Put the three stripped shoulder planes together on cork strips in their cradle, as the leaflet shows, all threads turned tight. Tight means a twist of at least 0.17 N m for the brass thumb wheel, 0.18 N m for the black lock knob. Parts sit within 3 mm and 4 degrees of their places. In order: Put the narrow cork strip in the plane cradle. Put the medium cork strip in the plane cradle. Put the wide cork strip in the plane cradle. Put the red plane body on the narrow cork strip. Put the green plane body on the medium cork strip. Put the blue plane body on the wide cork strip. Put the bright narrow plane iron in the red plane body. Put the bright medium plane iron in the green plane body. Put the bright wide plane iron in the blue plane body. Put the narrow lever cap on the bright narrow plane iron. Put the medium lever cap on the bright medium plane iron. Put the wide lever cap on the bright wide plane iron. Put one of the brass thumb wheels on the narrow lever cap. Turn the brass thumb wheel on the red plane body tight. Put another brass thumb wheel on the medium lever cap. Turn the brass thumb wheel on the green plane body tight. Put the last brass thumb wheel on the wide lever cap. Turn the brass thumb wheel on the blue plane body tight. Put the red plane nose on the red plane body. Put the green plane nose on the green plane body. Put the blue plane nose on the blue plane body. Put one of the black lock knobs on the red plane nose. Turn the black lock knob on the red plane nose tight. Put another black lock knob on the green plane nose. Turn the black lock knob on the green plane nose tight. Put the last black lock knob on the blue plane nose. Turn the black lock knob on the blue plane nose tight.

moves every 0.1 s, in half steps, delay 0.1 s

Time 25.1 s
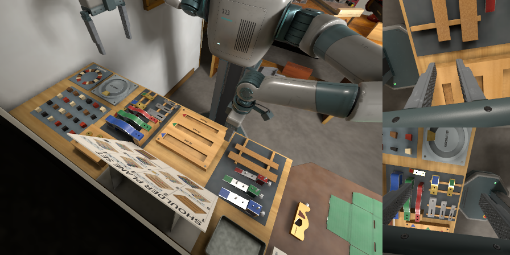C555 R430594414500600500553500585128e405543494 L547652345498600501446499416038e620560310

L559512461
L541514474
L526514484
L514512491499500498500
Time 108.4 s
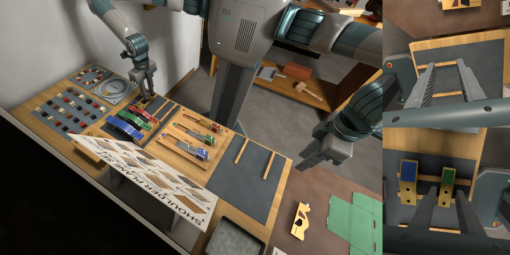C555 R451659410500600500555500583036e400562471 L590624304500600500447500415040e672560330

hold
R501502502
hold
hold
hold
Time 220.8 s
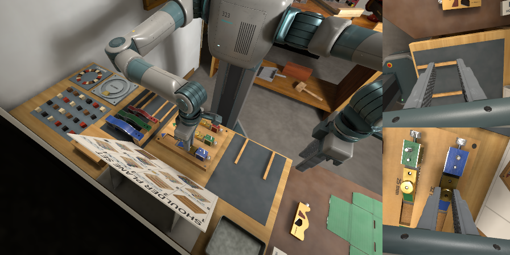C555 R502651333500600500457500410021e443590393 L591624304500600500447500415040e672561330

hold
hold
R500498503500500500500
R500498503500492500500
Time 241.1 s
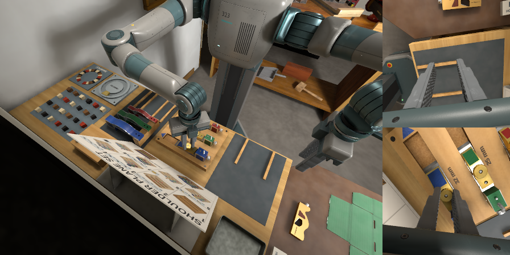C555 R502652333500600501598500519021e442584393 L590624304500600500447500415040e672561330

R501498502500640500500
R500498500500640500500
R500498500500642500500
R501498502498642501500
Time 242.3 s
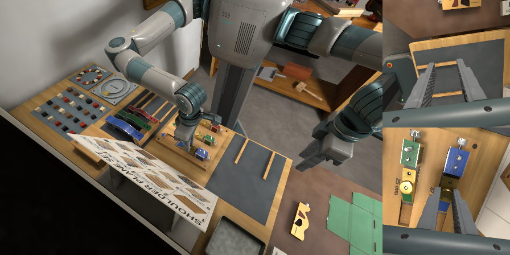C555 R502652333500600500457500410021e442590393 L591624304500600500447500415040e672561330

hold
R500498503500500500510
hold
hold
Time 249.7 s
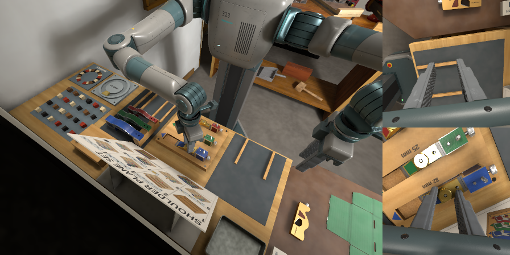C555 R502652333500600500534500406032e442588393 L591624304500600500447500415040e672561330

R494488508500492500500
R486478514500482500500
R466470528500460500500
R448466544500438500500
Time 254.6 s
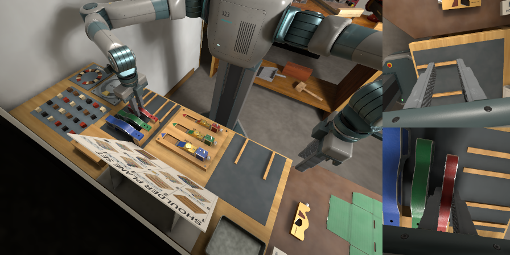C555 R448650375501600500553500585019e404584448 L590624304500600500447500415040e672561330

R605456488e523482425
R617470487e530486415
R622478486e536492409
R623484488500500500500e545496402
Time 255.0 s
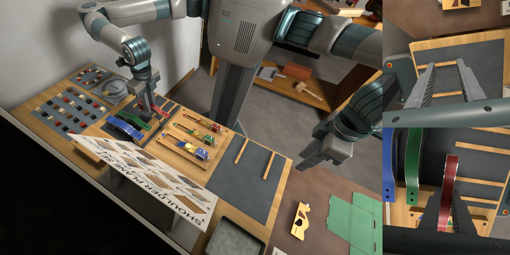C555 R463643373500600500553500585019e407581437 L590624304500600500447500415040e672560330

R622484486e548498405
R620488488e557498403
R620488488e562496403 Le495498497
R622490489e569498402
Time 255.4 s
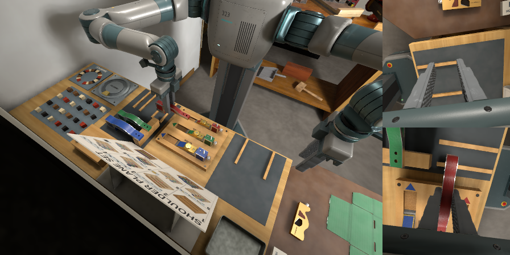C555 R484641371500600500553500585019e416580421 L590624304500600500447500415040e672560330

R616492489e572500408
R603494489e565498422
R586500493500502500500
R566506497
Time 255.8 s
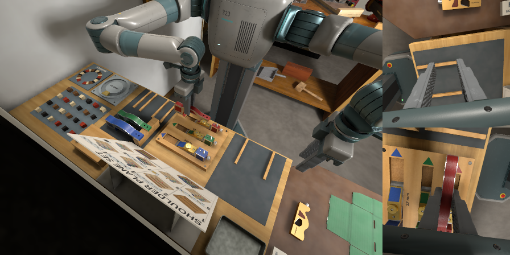C555 R504640368500600500553500585019e428580405 L591624304500600500447500415040e672560330

R546506498
R526510499
R514506501
R504502502
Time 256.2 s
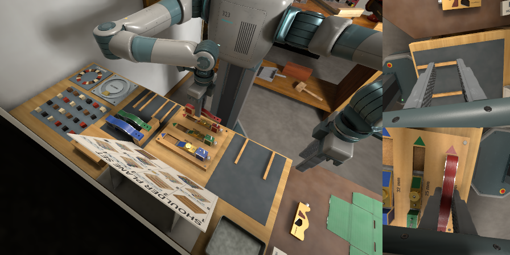C555 R514642367500600500554500584019e435581398 L591624304500600500447500415040e672561330

hold
hold
hold
R498504504500498500500
R495512504
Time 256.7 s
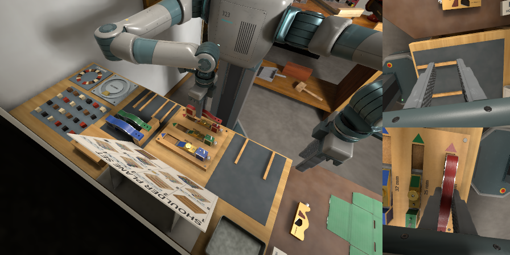C555 R515643367500600500554500584019e436582397 L591624304500600500447500415040e672561330

R495516504
R497510503
R500506503
R501502502498500501500
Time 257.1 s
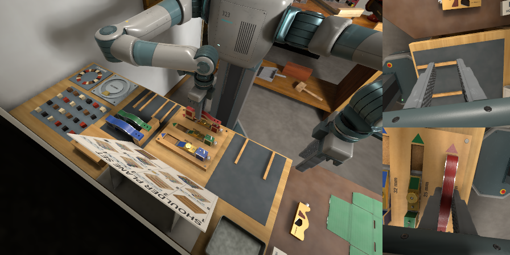C555 R514646367500600500553500585019e435584398 L590624304500600500447500415040e672561330

R501508502494500505500
R501510502491500508500
R503510503491502508500
R501504504
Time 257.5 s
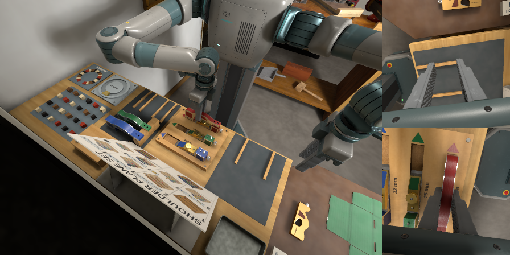C555 R514648367498600497553503585019e436584398 L591624304500600500447500415040e672561330

R502500506500504500500
R502498506505504496500
R501498507512502490500
R500500506518498487500
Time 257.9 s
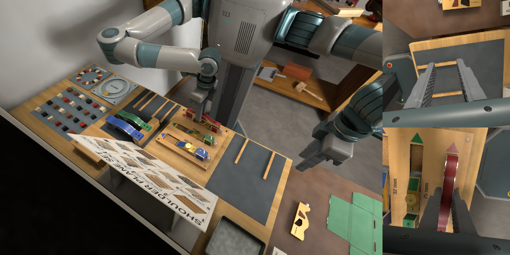C555 R515649367496600496555505584019e437585397 L591624304500600500447500415040e672561330

R498500504512496490500
R498500504502498499500
R498502504
R498502504495500504500
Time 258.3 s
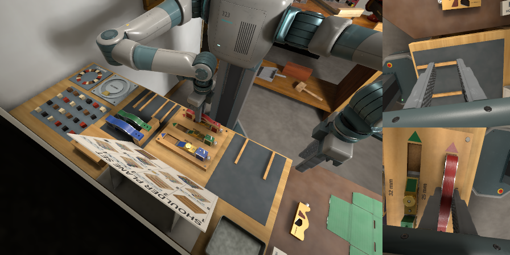C555 R514650367502600503553497585019e435587399 L590624304500600500447500415040e672561330

hold
R498498501
hold
hold
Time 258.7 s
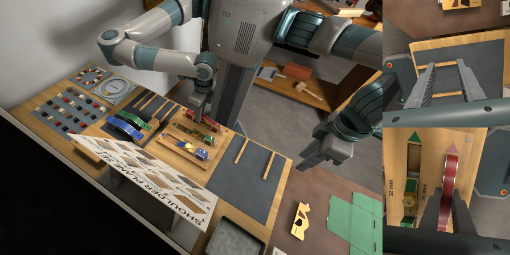C555 R514651367500600500553499585019e435587398 L591624304500600500447500415040e672561330

hold
R498500504498500501519
hold
hold
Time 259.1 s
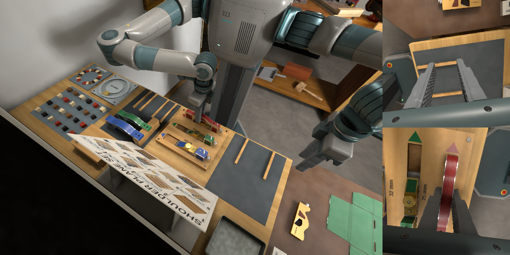C555 R514651367500600500553500585033e435587398 L591624304500600500447500415040e672561330

hold
R500498503
R500486503
R500468503
R497444503
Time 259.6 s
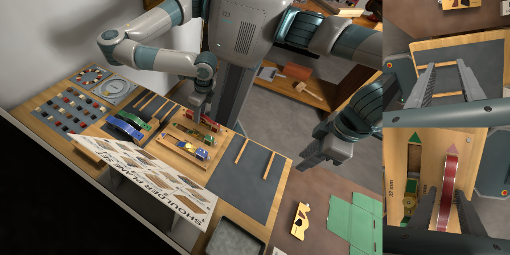C555 R514651367500600500553500585038e435587398 L591624304500600500447500415040e672561330

R486428502
R452428499
R412442498
R381464498
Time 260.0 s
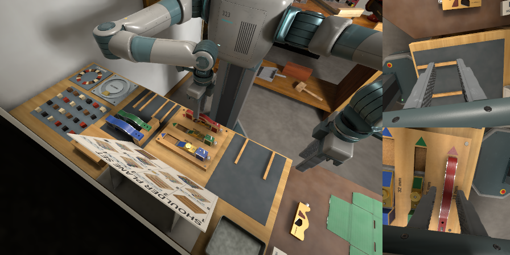C555 R512640367500600500553500585038e433580399 L591624304500600500447500415040e672561330

R368484499
R365498498500498500500
R366504496e437502590
R366506496e446496585
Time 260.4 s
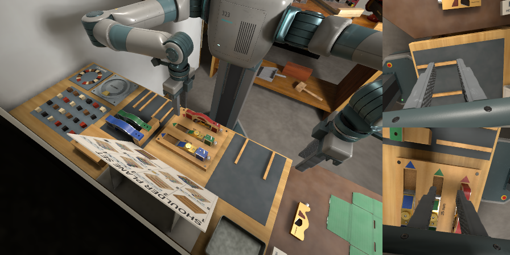C555 R490636366500600500553500585038e421578414 L590624304500600500447500415040e672561330

R364506497e453496581
R364508497
R364508497
R375512498
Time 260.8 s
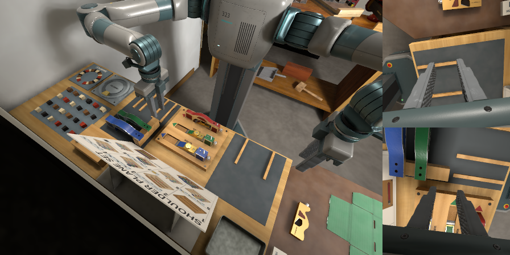C555 R467637364500600500552500585038e411577428 L591624304500600500447500415040e672561330

R392512499
R416516500
R438518500
R460518499
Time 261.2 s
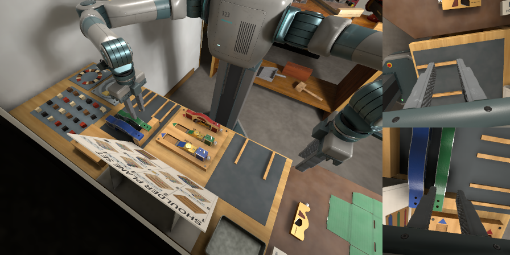C555 R448640363501600500552500585038e407579438 L590624304500600500447500415040e672561330

R477514501
R491508502
hold
hold
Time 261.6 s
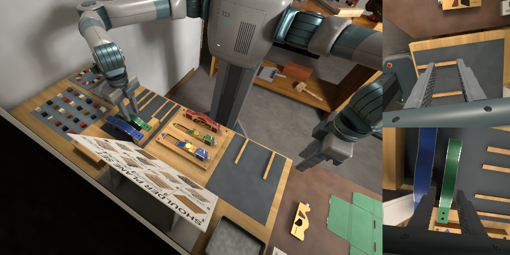C555 R443643363500600500552500585038e406580440 L590624304500600500447500415040e672561330

hold
R495500504
R491500508
R488500513
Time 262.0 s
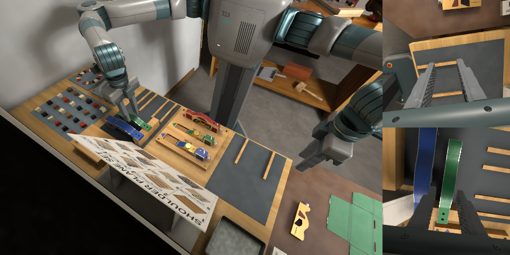C555 R442643363500600500552500585038e406580440 L590624304500600500447500415040e672561330

R486502517
R483508520
R480516520500502500500
R484530516
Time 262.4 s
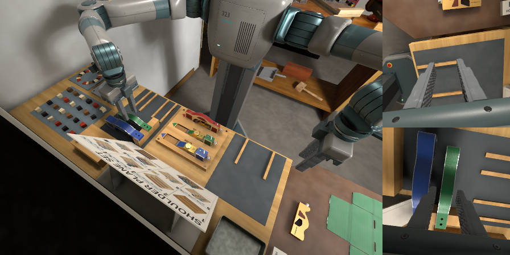C555 R440644366500600500553500585038e405581443 L590624304500600500447500415040e672561330

R492544509
R498546504
R501540502
R501530502
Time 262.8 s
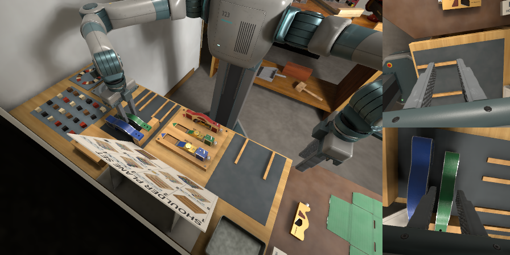C555 R438651367500600500553500585038e405584445 L590624304500600500447500415040e672561330

R501520502
R500510503
R500504503
hold
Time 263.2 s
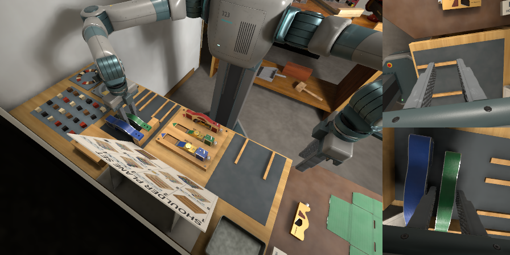C555 R438655367500600500553500585038e405586445 L590624304500600500447500415040e672561330

hold
hold
R500498503500500500462
hold
hold
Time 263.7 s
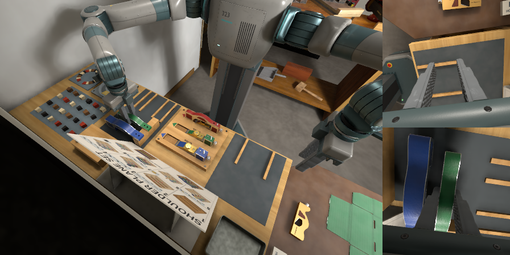C555 R438655367500600500553500585025e405586446 L590624304500600500447500415040e672561330

hold
R501492502
R501480502
R506460500
R512436498
R536426493
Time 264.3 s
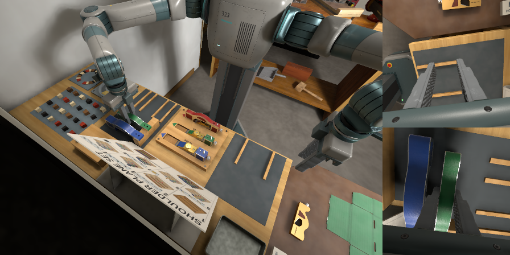C555 R438653367500600500553500585025e405586445 L590624304500600500447500415040e672561330

R569428486e514468452
R600444479e521476435
R616462476e531484419
R621478476e537494414
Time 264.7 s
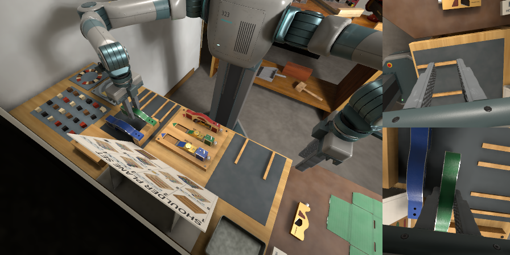C555 R448642365500600500553500585025e407581439 L590624304500600500447500415040e672560330

R623484475e540498414
R621488476e546498412
R621488476e552496409
R621490476e556498411
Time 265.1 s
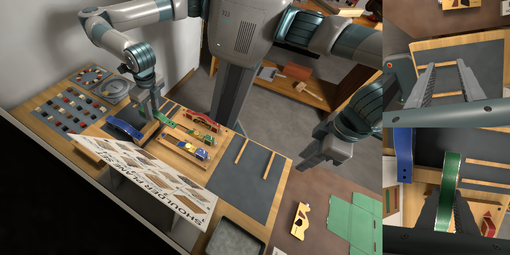C555 R469640360500600500553500585025e413580425 L590624304500600500447500415040e672560330

R621490476e562500412
R616494476e566498413
R604498481e562502424
R585502483e555506438
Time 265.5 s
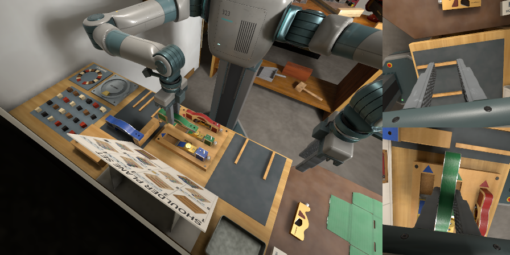C555 R489640356500600500553500585025e424580409 L591624304500600500447500415040e672560330

R566502489e545508454
R545508494e530508470 Le495498497
R526508499e519506482
R511506501e506504492
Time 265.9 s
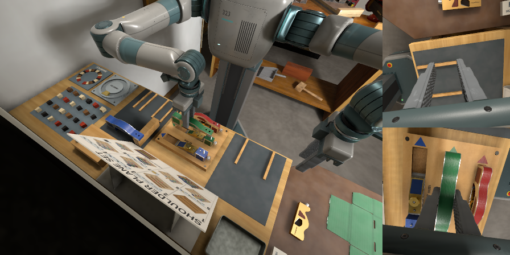C555 R503642353500600500553500585025e432581401 L591624304500600500447500415040e672560330

Re506504495
hold
hold
hold
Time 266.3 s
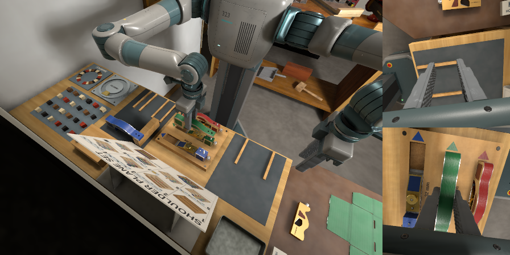C555 R504643353500600500553500585025e433582400 L590624304500600500447500415040e672560330

hold
R500502503
R501510504
R501512504
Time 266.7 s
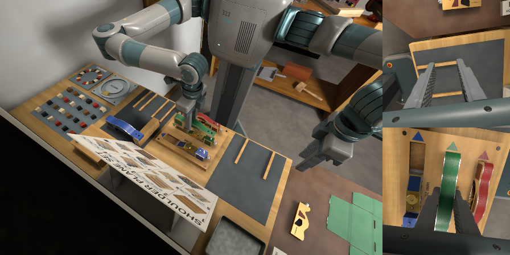C555 R504643353500600500553500585025e433582400 L591624304500600500447500415040e672560330

R501508504
R501502502
R501502502498500501500
R501504502494500505500
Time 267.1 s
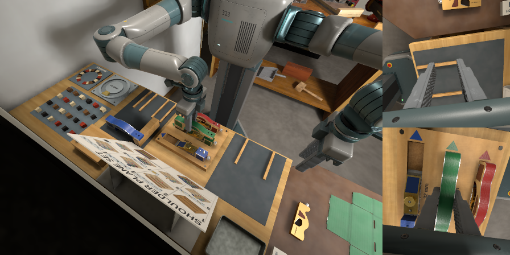C555 R504646353500600500553500585025e433584400 L591624304500600500447500415040e672560330

R501508502491500508500
R501506504491502508500
R501504504495502504500
R502498506500504500500
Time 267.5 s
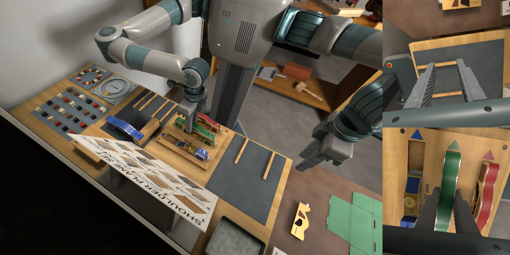C555 R504649353497600496553505584025e434585400 L590624304500600500447500415040e672560330

R502496509506504495500
R501496507514502491500
R500496506518498487500
R498498504512498493500
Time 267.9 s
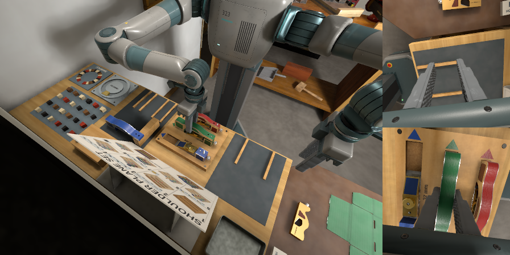C555 R505649353498600498555503584025e434586400 L590624304500600500447500415040e672560330

R497500505502498499500
R497502505495500504500e500500500
R498502504495500504500e500500500
Re500494497
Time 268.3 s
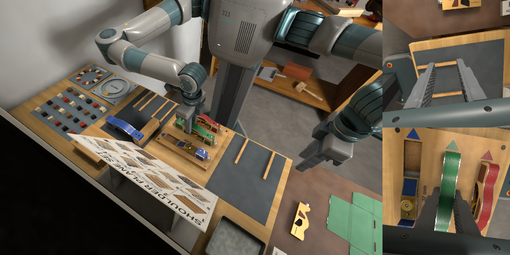C555 R504650353501600501553498585025e433587400 L591624304500600500447500415040e672560330

hold
hold
hold
hold
